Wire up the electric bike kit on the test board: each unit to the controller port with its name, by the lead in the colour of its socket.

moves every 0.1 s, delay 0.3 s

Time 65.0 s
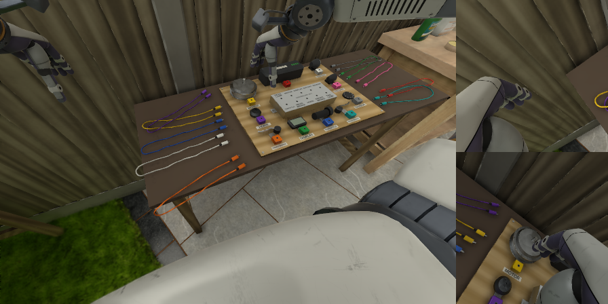C555 R530574375500600500463500593096t515488623i521606624m504606625r487607622l472604602e608510308 L404562345500600500537500407096t515512623i521394624m504394625r487393622l472396602e375554260 E478555

hold
Rm500498500
Ri498500500m500481499r500489501l500498501
Ri496500500m500456485r500458494l502476507
Ri495500500m502446462r502437467l506446496
Rm502461457r503451448l507440468
Ri498500500m502484471l504464455
Rl501490466
Rm500499494l500501487
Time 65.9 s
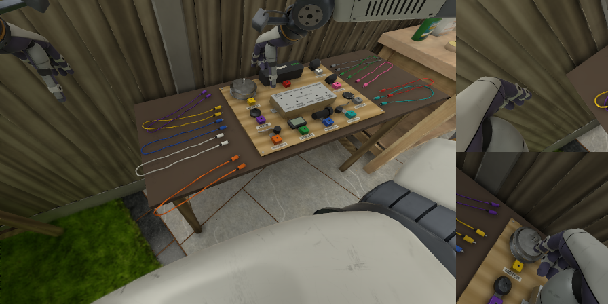C555 R530574375500600500463500593080t515488623i517606624m504559608r488560612l475574609e608510308 L404562345500600500537500407096t515512623i521394624m504394625r487393622l472396602e375554260 E478555

Rm500500495r500501495l501500495
Rl501501497 Lm500502500
Rl501500498 Li498500500m500519499r500511501l500502501
Rl500501499 Li496500500m500544485r500542494l502524507
Li495500500m501554462r502563467l506554496
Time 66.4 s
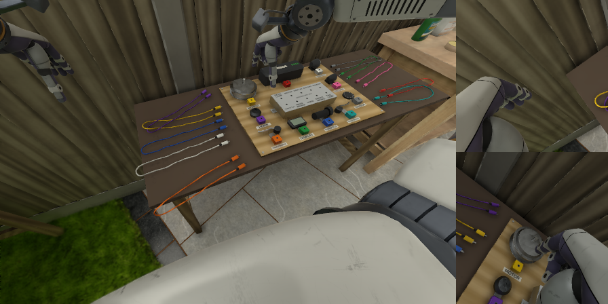C555 R530574375500600500463500593072t515488623i515606624m506543576r490539569l479538562e608510308 L404562345500600500537500407096t515512623i521394624m504394625r487393622l472396602e375554260 E478555

Lm502539457r503549448l507560468
Li498500500m502516471r502521458l505536455
Lm501503488l501510466
Lm500501494l500499485
Rt500501500i500499500 Lt500499500i500501500m500500495r500499495
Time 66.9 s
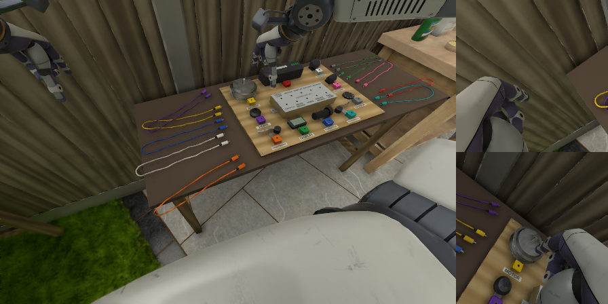C555 R530574375500600500463500593072t515488623i515606624m506544574r490540566l479539560e608510308 L404562345500600500537500407073t515512623i516396624m505453590r489458589l477452596e375554260 E478555

R507502497t500512502i500489502 L496502493t500488501i500511501m500500497r500499496l500499497
R519504492t500514501i500487501 L490505481t500485501i500513501
R534506487t500513499i500485496 L483509467t500487498i500515494
R544508482t500510493i500488490 L478512457t500489492i500514486l501500500
R547509481t500512485i500488483 L477512455t501488484i501513484
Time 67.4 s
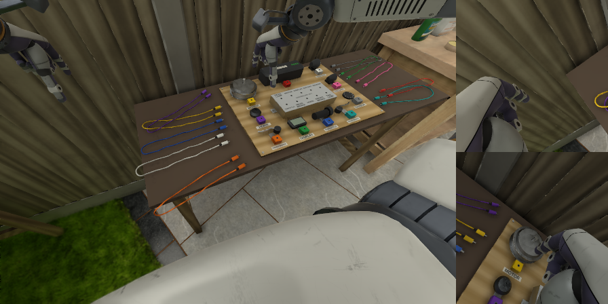C555 R530574374500600500463500593066t515492624i515601625m506544574r490540566l479539560e609511307 L404562344500600500537500407066t515508624i515399625m506456574r490460567l478461560e375555259 E478555

R543509483t501510484i501490487 L478512458t501490486i501510490
R539509485t501511489i501490493 L479511462t500489490i501510496
R537509485t501512496i501490499e511602486 L479512463t501489496i501509499
R540510484t501511499i501490500e500599484 L478512461t501489499
R546510482t501509499i501495500e493582478 L476513457t501492500i501505500
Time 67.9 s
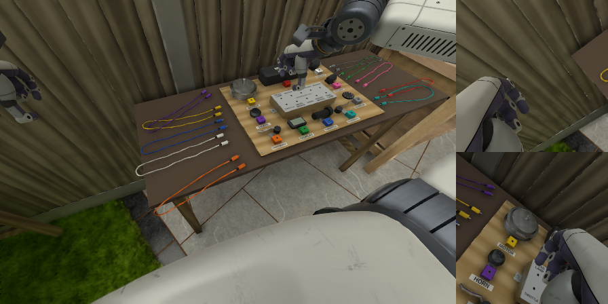C555 R550578367499600500463499593032t516514611i516577609m506544574r490540566l479539560e627535296 L394568326500600501538501407031t517486610i516424609m506456574r490460566l479461560e366559239 E478555

R548510481t500501499i500498499 L475512453t499502500i500503499m500500499
R544509482t500506497i502489495m500500498r500500498l500500498 L474513451t500493496i502513494m500500497r500500497l500500498
R536508486t500499500i500498500m500500501r499500500l500499500 L474514451t500500499i500501500m500501500r501500500l500501500
R524505491t500501500i500500501m500500501r500500501 L473515450t501498501m500500501r500500501l500500501
R511502496499501499500t500499501i499504502r500500501l500500501 L473514451t501497499i500502500m500500501r500500501l501500500
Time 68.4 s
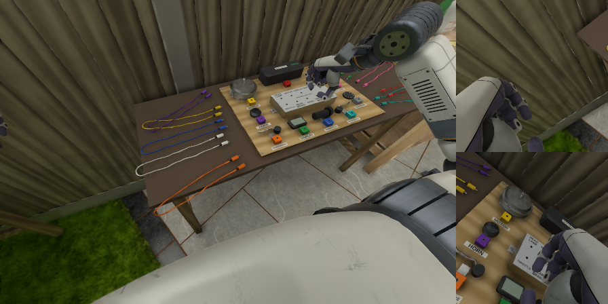C555 R569582358499600501462499593012t517528606i517566608m506543574r490540566l479539560e627579286 L382574306500600500537500407013t517473607i518434608m506456574r490460566l479461560e363557211 E478555

L473514451t500500501i499499501m500500501l500499500e531464437
R501500500 L474514452i500498501e533470447
R500500500500500499500 L476512458
R500500500 L481509467
L488506479
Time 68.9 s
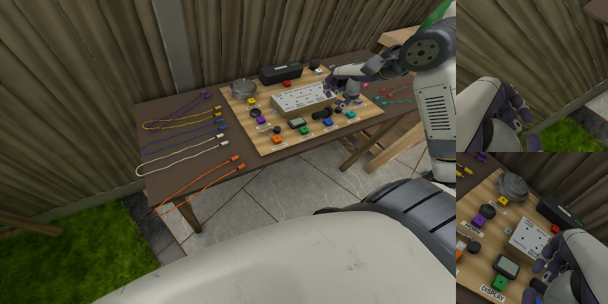C555 R579585354499600500463500593010t517529606i518564607m506543574r490540566l478539560e625589280 L369581282500600500537500407006t518469605i518439607m506457574r490460566l479461559e373541177 E478555

L495503491
hold
L500500500
hold
hold
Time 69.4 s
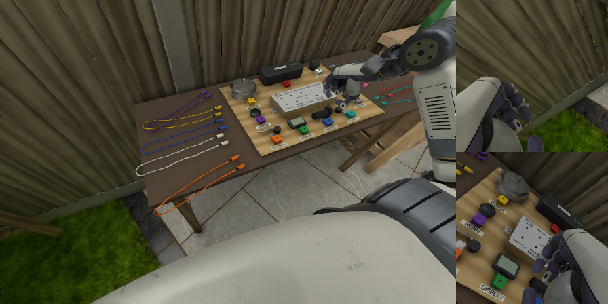C555 R580585354500600500463500593010t517529606i518564607m506543574r490540566l478539560e625588280 L361585267500600500537500407010t517471607i518435608m506457574r490460566l479460559e383534163 E478555

L500499501
L501499503500501501500
L503498506499503501500
L505497509498504502500e493499509
L506496512498505503500e491499513
L508496515498506503500e490498515
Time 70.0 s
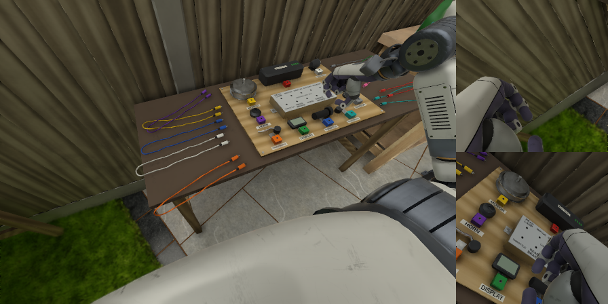C555 R580585354500600500463500593010t517529606i518564607m506543574r490540566l478539560e625588280 L362584268499600500536500407010t517471607i518435608m506457574r490460566l479460559e383534163 E478555

L510495518497507503500e487502517
L512495520497508504500e486502520
L513495521498509504500e486505521
L515495522498509504500e485508523
L516495522499509503500e485512524
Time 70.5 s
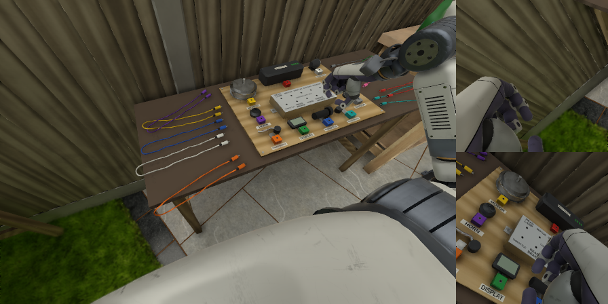C555 R580585354500600500463500593010t517529606i518564607m506543574r490540566l478539560e625588280 L365582275494600496527498404010t517471607i518435608m506457574r490460566l479460559e378534169 E478555

L517495521499509503500e486514524
L517496520500508502500e487518522
L515496518501507501500e489523522
L513496515502506500500e490527519
L510497511502504499500e493529517
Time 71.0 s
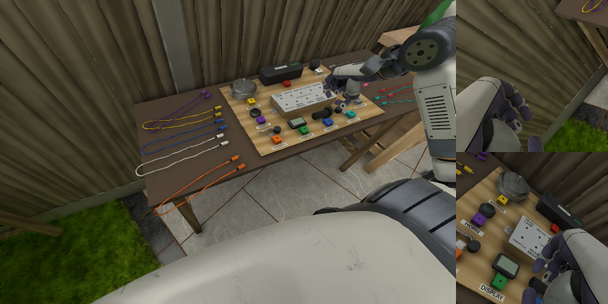C555 R580585354500600500463500593010t517529606i518564607m506543574r490540566l478539560e625588280 L373580285487599495512496401010t517471607i518435608m506457574r490460566l479460559e371539181 E478555

Re500500500 L507497508503502499500e495531513
L502499503503500498500e498535509
L498501498503498497500e501537504
L493501494503497497500
L489501489502495497500e506532498
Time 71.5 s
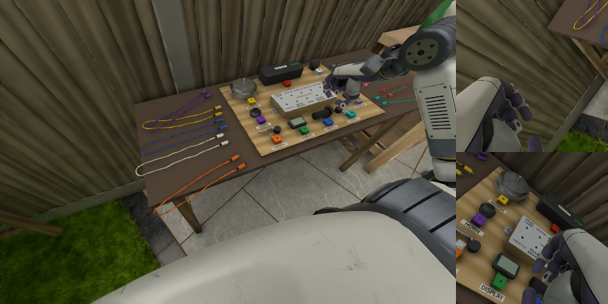C555 R580585354500600500463500593010t517529606i518564607m506543574r490540566l478539560e625588280 L378578291488599499505500400010t517471607i518435608m506457574r490460566l479460559e367551190 E478555

L486504485501493496500e508529494
L484505481501492496500e511528490
L483506479501491497500e512526489
L483506477500491498500e512523487
L483506476499491498500e512520487
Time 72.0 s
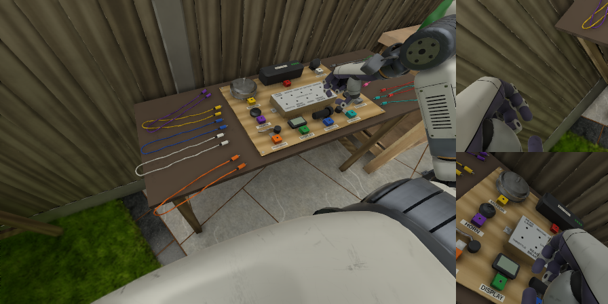C555 R580584354500600500463500593010t517529606i518564607m506543574r490540566l478539560e625588280 L374579287494600502513503401010t517471607i518435608m506457574r490460566l479460559e369569190 E478555

L484507475499491498500e512516487
L486507477499491498500e511513487
L488506479499492498500e510510488
L490504482499494499500e508506492
L493503486499496499500e506505493
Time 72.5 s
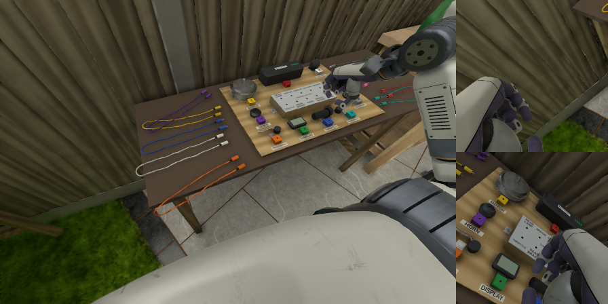C555 R580585354500600500463500593010t517529606i518564607m506543574r490540566l478539560e625588280 L365583275498600502529502404010t517471607i518435608m506457574r490460566l479460559e375581184 E478555

L495502491499497500500
L498501495
hold
L500500500
hold
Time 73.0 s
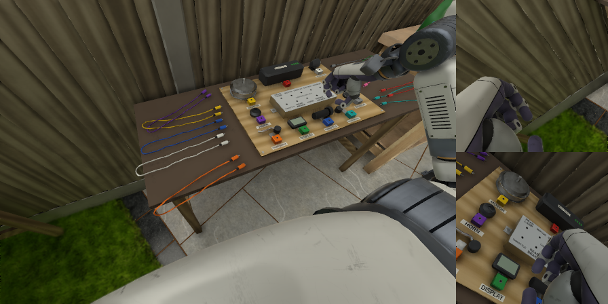C555 R580584354500600500463500593010t517529606i518564607m506543574r490540566l478539560e625588280 L361584267500600500537500407010t517471607i518435608m506457574r490460566l479460559e379585179 E478555

hold
R500498500 L500498500
R500493500e500493499 L500493500e500492500
R500486500e500485499 L500486500e500485500
R500479500e500478499 L500479500e500478500
R500474500e501475501 L500474500e498475501
R500472500e501474503 L500472500e497474502
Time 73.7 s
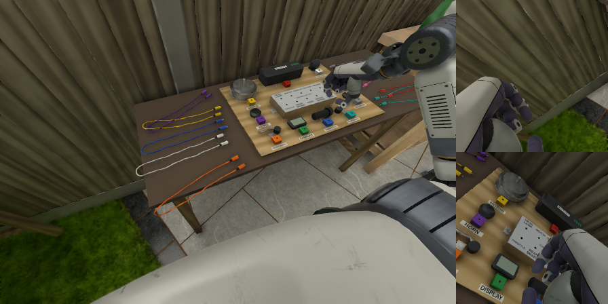C555 R580584354500600500463500593010t517529606i518564607m506543574r490540566l478539560e625589280 L361584267500600500537500407010t517471607i518435608m506457574r490460566l479460559e379586179 E478555

R500476500e500477501 L500476500e499477501
R500477500e500478500 L500478500e500477500
R500478500e500478500 L500478500e500477500
R500479500e500479500 L500479500e500478500
R500480500e500479499 L500480500e500479500
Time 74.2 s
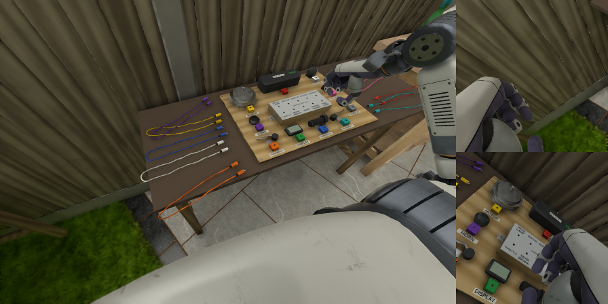C555 R580583354500600500463500593010t517529606i518564607m506543574r490540566l478539560e626588281 L361583267500600500537500407010t517471607i518435608m506457574r490460566l479460559e378585180 E478555

R500479500e500479500 L500479500e500479500
R500479500e500479500 L500479500e500479500
R500479500e500479500 L500479500e500479500
R500480500e500479499 L500480500e500479500
R500482500e499481498 L500482500e501480500
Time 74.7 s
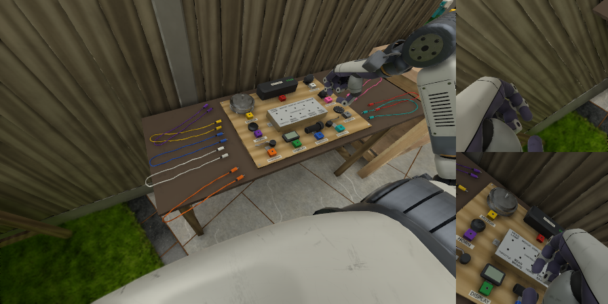C555 R580583354500600500463500593010t517529606i518564607m506543574r490540566l478539560e626588281 L361583267500600500537500407010t517471607i518435608m506457574r490460566l479460559e378585180 E478555

R500488500e498486497 L500488500e503485499
hold
hold
hold
hold
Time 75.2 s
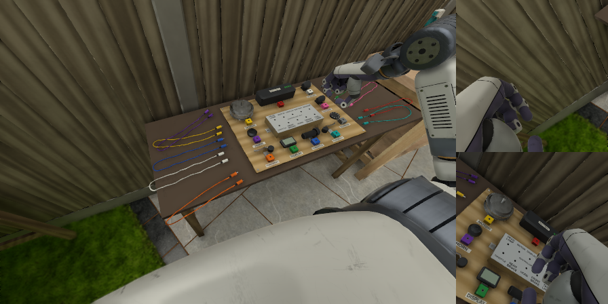C555 R580584354500600500463500593010t517529606i518564607m506543574r490540566l478539560e625588280 L361584267500600500537500407010t517471607i518435608m506457574r490460566l479460559e379585179 E478555

hold
R492510503501499498500
R483522506503497495500
R473535510504496492500
R467541511505495491500
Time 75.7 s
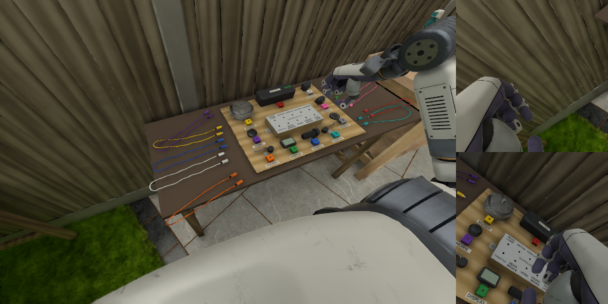C555 R579585354500600500463500593010t517529606i518564607m506543574r490540566l478539560e625588280 L361585267500600500537500407010t517471607i518435608m506457574r490460566l479460559e379585179 E478555

R462542511506495491500 L500500500
R460541509506495491500
R458539507506496492500e496489524
R456539504505496493500e482514525
R453537498504496493500e471535523
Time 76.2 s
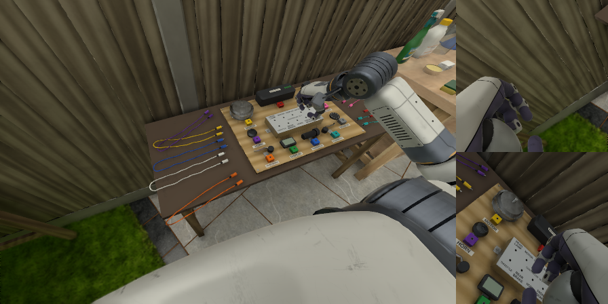C555 R565603360514599508456499590010t517529606i518564607m506543574r490540566l478539560e626586281 L361585267500600500537500407010t517471607i518435608m506457574r490460566l479460559e379585179 E478555

R451535492504496493500e463544519
R452531485504496494500
R453529480504497494500
R454527475504497494500
R454527473504497494500
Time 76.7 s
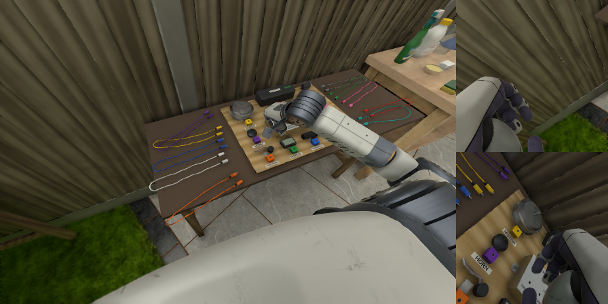C555 R543621359526595516450499587010t517529606i518564607m506543574r490540566l478539560e616594292 L361585267500600500537500407010t517471607i518435608m506457574r490460566l479460559e379585179 E478555

R458527473503497495500
R462528472503497495500
R470529470503497495500
R479530469503497495500
R489531468502497496500
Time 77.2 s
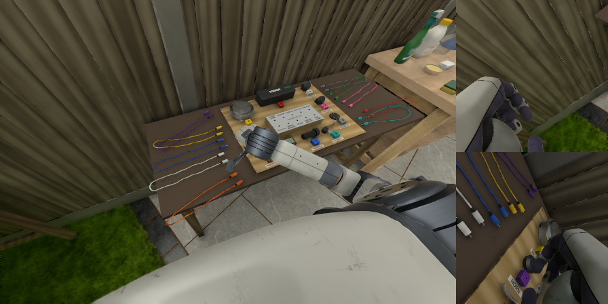C555 R522635347534591523446499584010t517529606i518564607m506543574r490540566l478539560e597612295 L361585267500600500537500407010t517471607i518435608m506457574r490460566l479460559e379585179 E478555

R497530469502498496500
R502526473501498497500
R503521479501499498500
R503513488
R501506495
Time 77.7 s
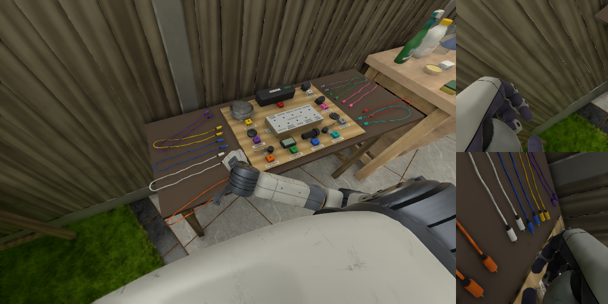C555 R514649332540587529442500581010t517529606i518564607m506543574r490540566l478539560e590621287 L361585267500600500537500407010t517471607i518435608m506457574r490460566l479460559e379585179 E478555

hold
hold
hold
R500504500503500496500e496502503
R500510499506500491500e491505502
R499515498509500487500
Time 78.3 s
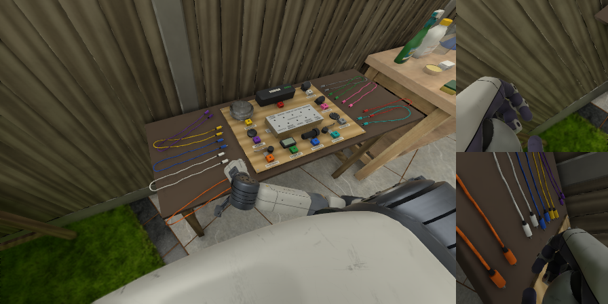C555 R515654328541586530441500581010t517529606i518564607m506543574r490540566l478539560e592622282 L361585267500600500537500407010t517471607i518435608m506457574r490460566l479460559e379585179 E478555

R499518497510501486500
R499519497510501486500
R499518498508500488500
R500517499505500492500
R500515500503500496500
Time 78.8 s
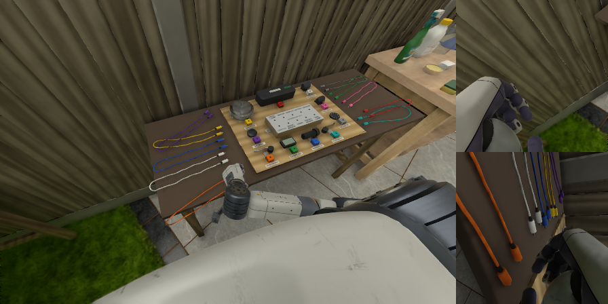C555 R515658328553576538442500581010t517529606i518564607m506543574r490540566l478539560e587624282 L361584267500600500537500407010t517471607i518435608m506457574r490460566l479460559e379585179 E478555

R500513501
R499510502
hold
R499502501
hold
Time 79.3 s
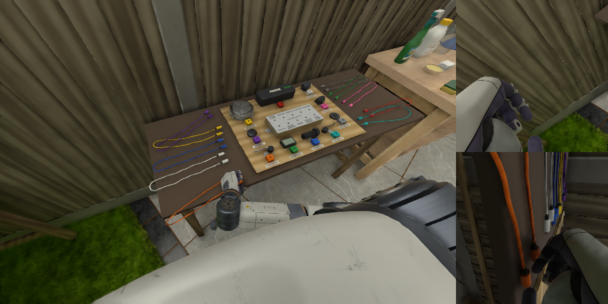C555 R515666328562565544442500582010t517529606i518564607m506543574r490540566l478539560e582627281 L361584267500600500537500407010t517471607i518435608m506457574r490460566l479460559e379585179 E478555

hold
hold
hold
hold
hold
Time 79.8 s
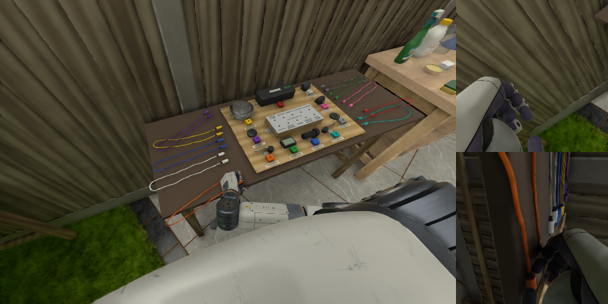C555 R515667328562565544442500581010t517529606i518564607m506543574r490540566l478539560e582627280 L361585267500600500537500407010t517471607i518435608m506457574r490460566l479460559e379585179 E478555

R500501500
R500502500
hold
R500503500
hold
R500502500
